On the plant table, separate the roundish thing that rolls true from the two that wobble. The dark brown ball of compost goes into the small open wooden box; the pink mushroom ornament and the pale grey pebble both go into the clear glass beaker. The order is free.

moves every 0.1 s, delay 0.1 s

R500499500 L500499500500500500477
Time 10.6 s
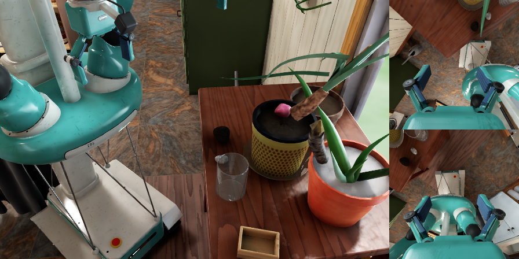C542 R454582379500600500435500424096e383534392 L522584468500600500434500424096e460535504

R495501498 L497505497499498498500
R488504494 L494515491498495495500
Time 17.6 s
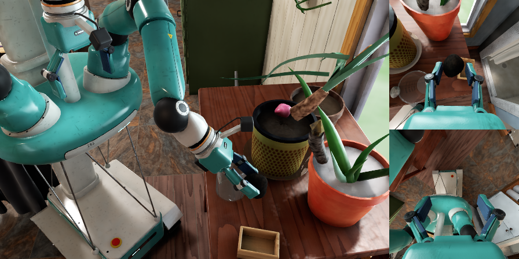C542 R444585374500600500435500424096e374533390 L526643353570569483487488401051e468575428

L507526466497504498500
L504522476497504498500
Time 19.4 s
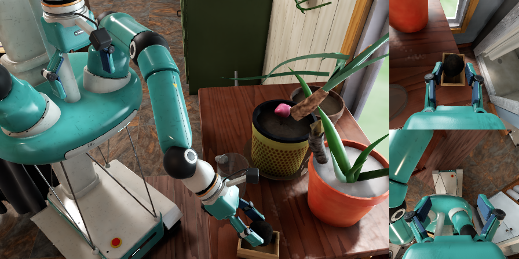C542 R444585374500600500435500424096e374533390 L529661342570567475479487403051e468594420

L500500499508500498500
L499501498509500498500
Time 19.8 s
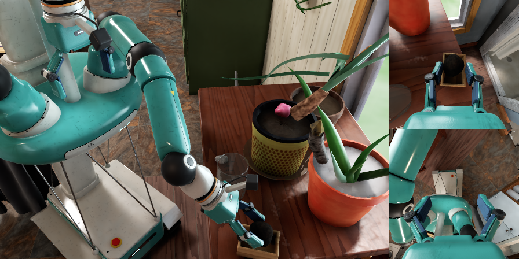C542 R444585374500600500435500424096e374533390 L528662342572568484478500402051e465602417

L499505501
L500507501
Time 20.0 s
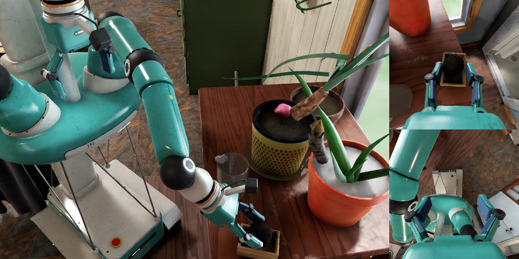C542 R444585374500600500435500424096e374533390 L528663342572568485478501402051e464604417

L500506501
L500503500
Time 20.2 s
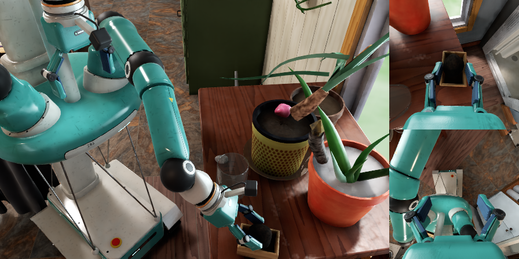C542 R444586374500600500435500424096e374533390 L529665342572568485478501402051e465605416

hold
hold
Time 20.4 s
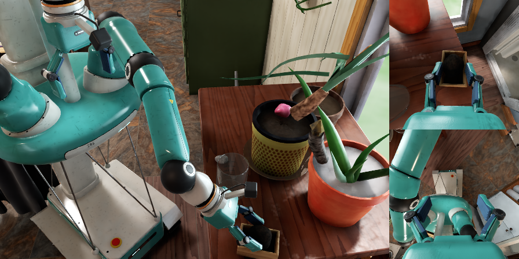C542 R444585374500600500435500424096e374533390 L529666342572568485478501402051e464606416

hold
L499498501500500500515
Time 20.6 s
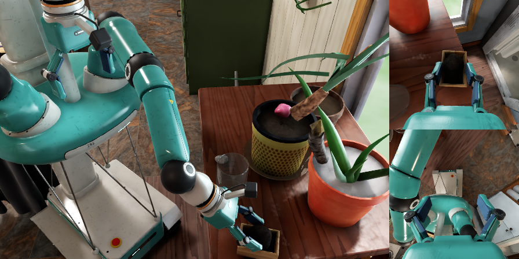C542 R444585374500600500435500424096e374533390 L529666342572568485478501402051e464606416

hold
hold
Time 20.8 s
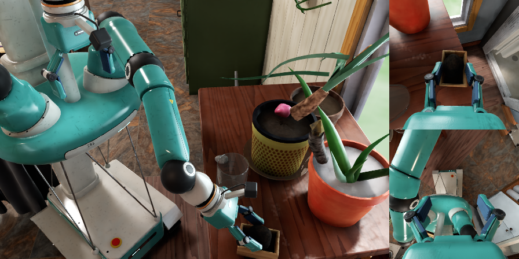C542 R444585374500600500435500424096e374533390 L528665342572568485478501402058e465605416

hold
hold
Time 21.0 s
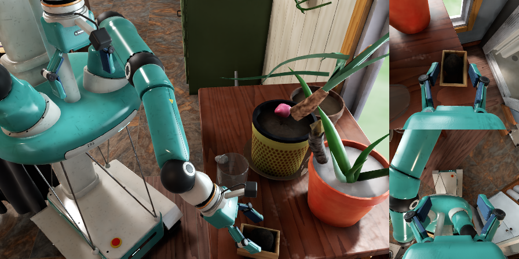C542 R444585374500600500435500424096e374533390 L528665342572568485478501402066e465605416

hold
hold
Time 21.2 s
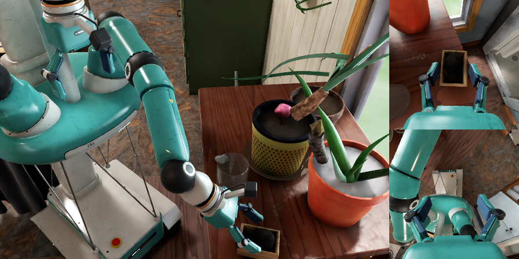C542 R444585374500600500435500424096e374533390 L528665342572568485478501402066e465605416

hold
L500487500500500499494
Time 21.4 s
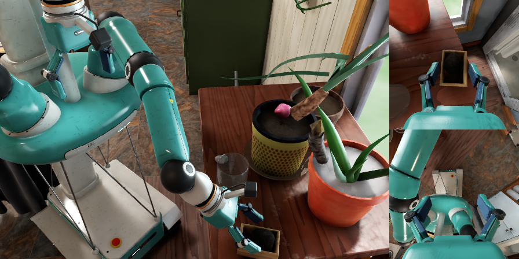C542 R444585374500600500435500424096e374533390 L528665342572568485478501402066e465605416

L499475501500500500500
L497466506501499504500
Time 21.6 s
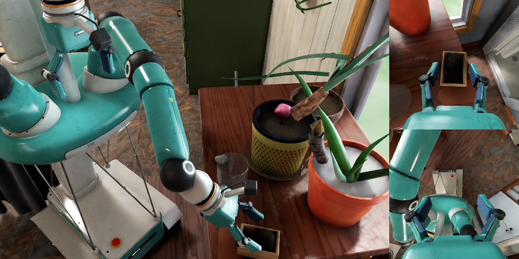C542 R444586374500600500435500424096e374533390 L528661342572568485478501402060e465602417

L494465513502498508500
L490465526502497511500
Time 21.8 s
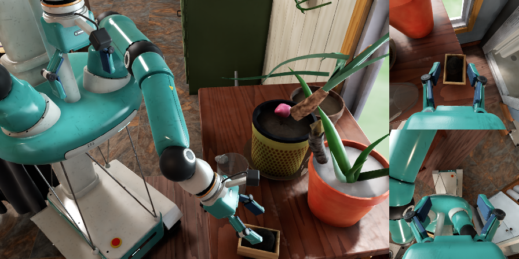C542 R444585374500600500435500424096e374533390 L527654345568572487480501402060e466594419

L485469540502496512500
L482473550502495512500
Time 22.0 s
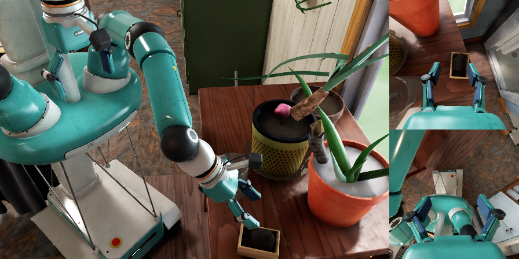C542 R444586374500600500435500424096e374533390 L525647352562577489482501402060e468581425

L481479553502495512500
L482484554502495512500
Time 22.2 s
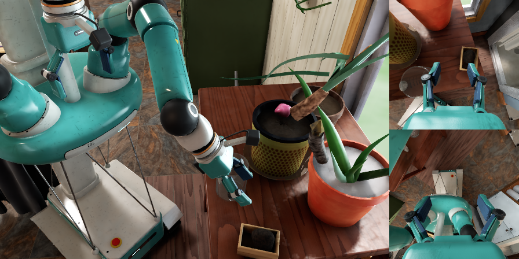C542 R444585374500600500435500424096e374533390 L521643363556582492485500401060e469569433

L483488555502495512500
L484492556501495513500
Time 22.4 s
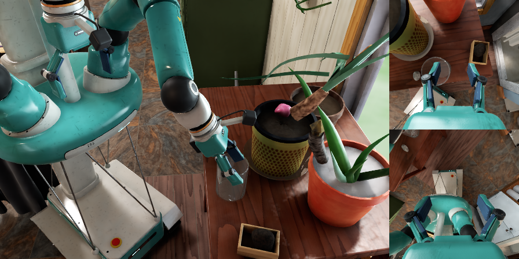C542 R444586374500600500435500424096e374533390 L517640375549587494488500401060e470560441

L485497557501495514500
L488504556501495516500
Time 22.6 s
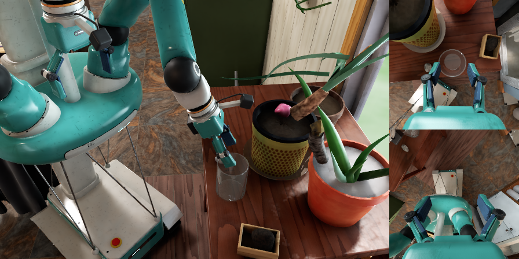C542 R444585374500600500435500424096e374533390 L514639387541591496491499400060e472553450

L492511554501494517500
L498520546501493518500
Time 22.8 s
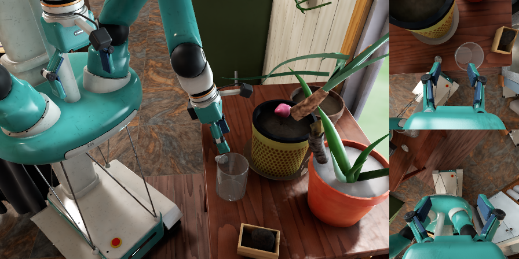C542 R444585374500600500435500424096e374533390 L512642398530595498495499400060e474550458

L502526534500493518500
L504528521500494517500
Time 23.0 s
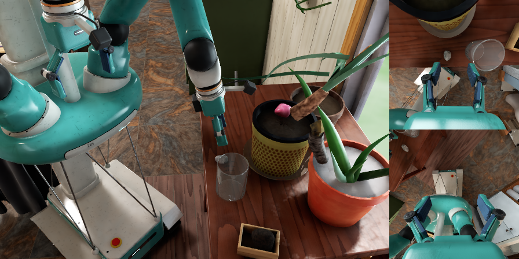C542 R444585374500600500435500424096e374533390 L513647406517598499501499400060e478551462

L504525511500495514500
L502519505500496510500
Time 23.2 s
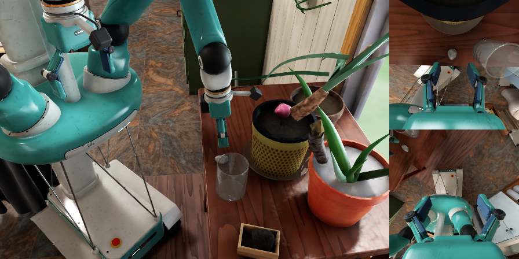C542 R444585374500600500435500424096e374533390 L514653408507600499504499400060e482555462

L501513502500497506500
L500506501501499503500
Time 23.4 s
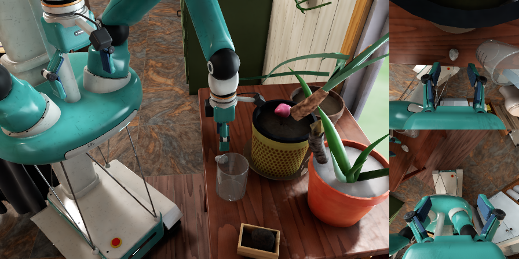C542 R444585374500600500435500424096e374533390 L514656409502600499507499400060e484557461

hold
L500499500500500500500
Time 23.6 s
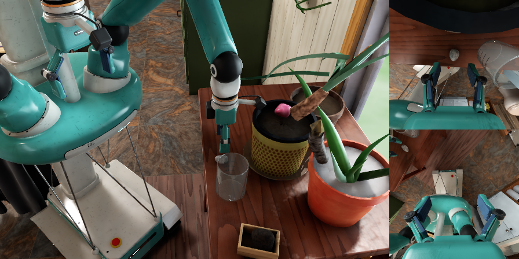C542 R444585374500600500435500424096e374533390 L514657409500600500507500400060e485558461

hold
hold
L500509500500500500494
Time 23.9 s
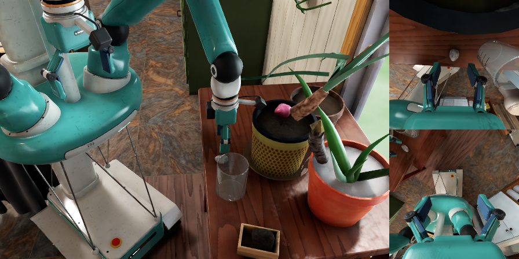C542 R444585374500600500435500424096e374533390 L514657409501600500507500400060e485558461

L500519500
L500525500
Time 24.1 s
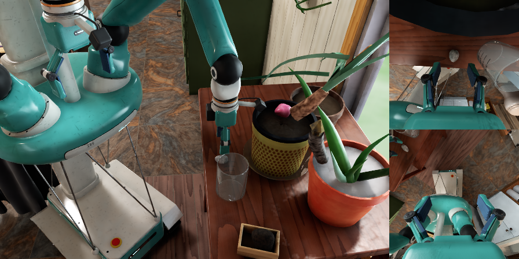C542 R444585374500600500435500424096e374533390 L514661409500600500507500400059e486560460

L500524500
L499521500
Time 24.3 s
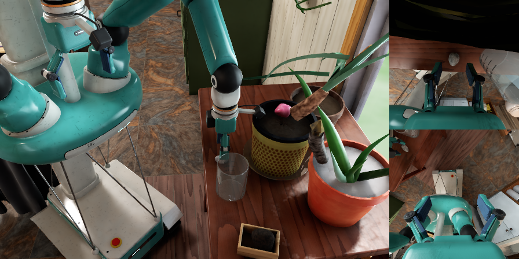C542 R444585374500600500435500424096e374533390 L514667409500600500507500400054e488563458

L499518501
L500515500
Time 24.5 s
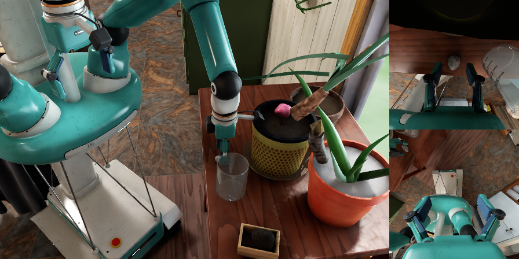C542 R444585374500600500435500424096e374533390 L514671409500600500507500400054e489565457

L500511500
L500505500
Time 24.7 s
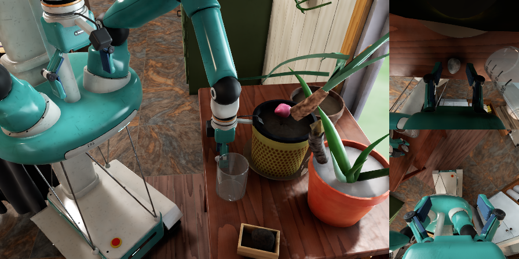C542 R444585374500600500435500424096e374533390 L514674409500600500507500400054e490567456

hold
hold
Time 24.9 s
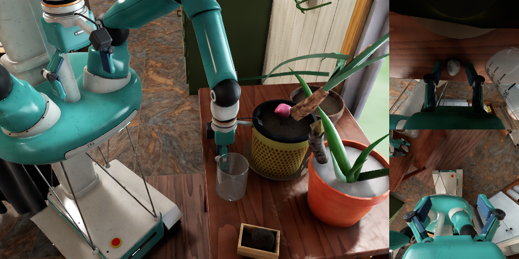C542 R444585374500600500435500424096e374533390 L514674409500600500507500400054e490567456

L499499501500500500460
hold
hold
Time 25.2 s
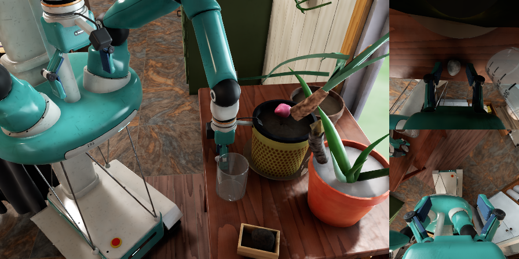C542 R444585374500600500435500424096e374533390 L514675409500600500507500400050e490567456

L500498500
hold
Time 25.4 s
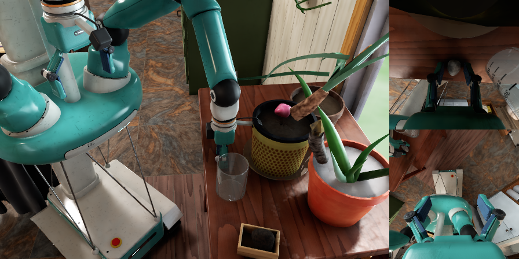C542 R444585374500600500435500424096e374533390 L514674409500600500507500400029e490567456

hold
hold
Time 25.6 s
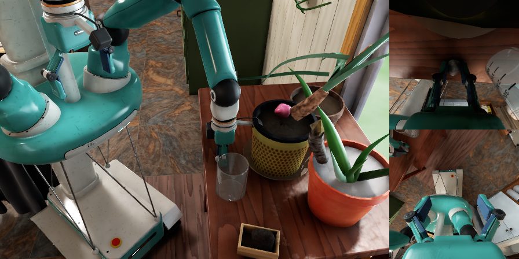C542 R444585374500600500435500424096e374533390 L514674409500600500507500400028e490567456

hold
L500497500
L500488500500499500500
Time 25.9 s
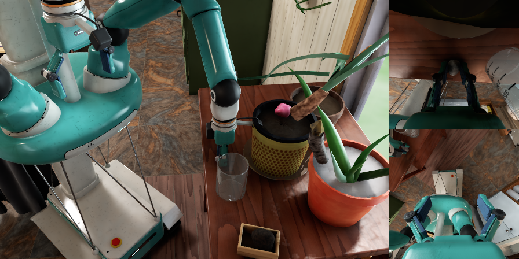C542 R444585374500600500435500424096e374533390 L514674409500600500507500400028e490567456

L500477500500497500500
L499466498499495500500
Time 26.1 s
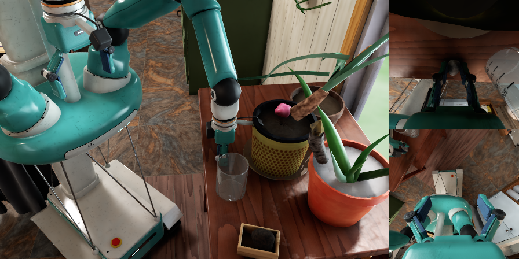C542 R444586374500600500435500424096e374533390 L514671409500600500508500400028e489565457

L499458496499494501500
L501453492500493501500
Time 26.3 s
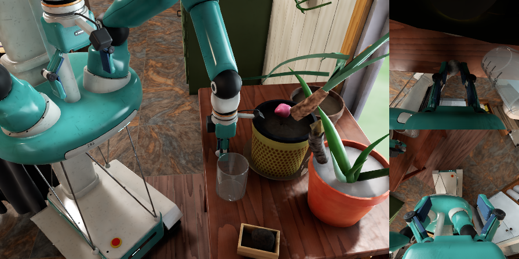C542 R444585374500600500435500424096e374533390 L514664408500600499512499401029e486560459

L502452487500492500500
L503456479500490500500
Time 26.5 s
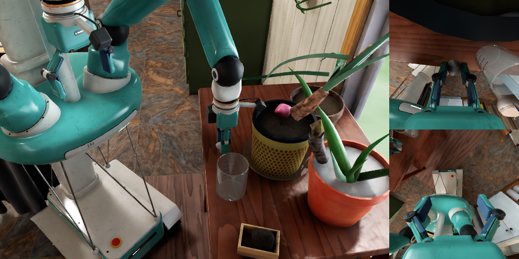C542 R444585374500600500435500424096e374533390 L515654406500600499518499402030e484557460

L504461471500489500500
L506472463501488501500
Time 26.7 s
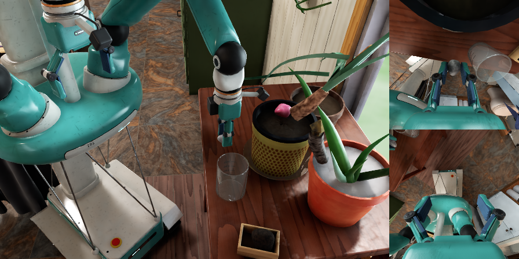C542 R444585374500600500435500424096e374533390 L515645401500600499525499403030e482557457

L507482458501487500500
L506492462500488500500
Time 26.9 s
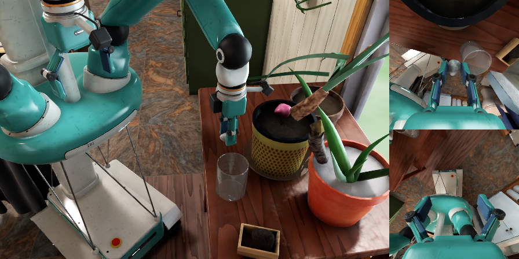C542 R444585374500600500435500424096e374533390 L517639393499600500534500406030e481562450

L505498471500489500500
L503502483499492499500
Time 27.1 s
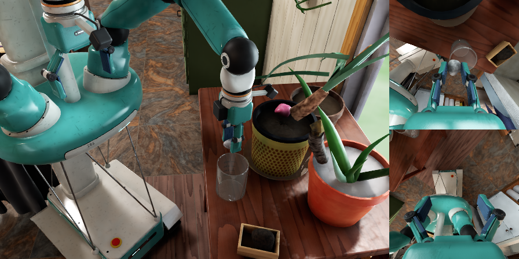C542 R444586374500600500435500424096e374533390 L518638385499600500542500409029e481568444

L501503492499494499500
hold
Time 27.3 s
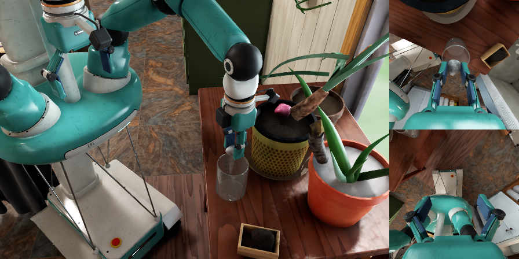C542 R444586374500600500435500424096e374533390 L518639382500600500547500412028e481569442

L500500500
hold
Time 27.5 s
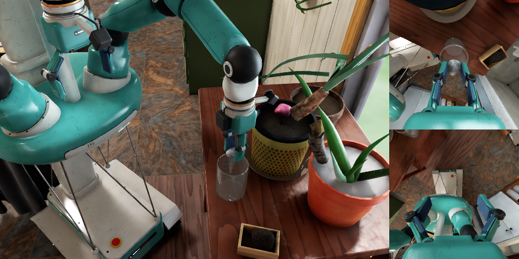C542 R444585374500600500435500424096e374533390 L518639381500600499548499413028e481569442

hold
hold
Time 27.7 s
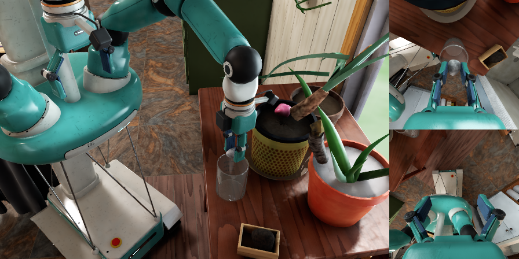C542 R444585374500600500435500424096e374533390 L519639381500600499548499413028e481569442

L499507500501500500500
L499515500
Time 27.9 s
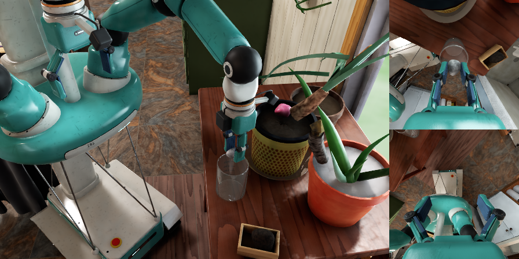C542 R444585374500600500435500424096e374533390 L518641381500600500548500412028e481570442

L500519501
L500519501
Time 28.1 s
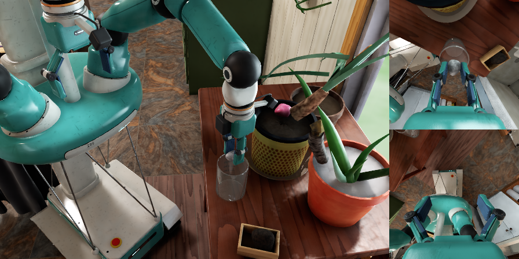C542 R444586374500600500435500424096e374533390 L518644381500600500548500413028e482571441

L499519501
L499519500
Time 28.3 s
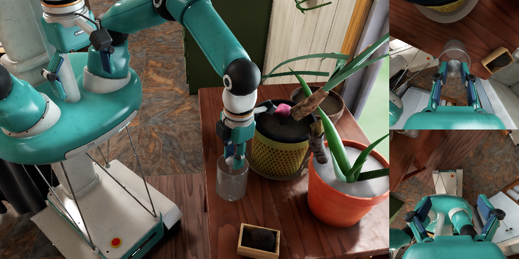C542 R444585374500600500435500424096e374533390 L518648382500600500548500413028e483573441

L499520500
L500520500
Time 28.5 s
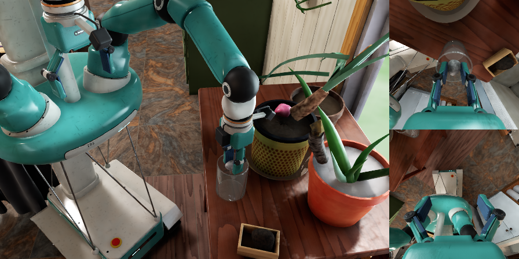C542 R444585374500600500435500424096e374533390 L518654381500600500548500412028e483575441

L500519500
L499519501
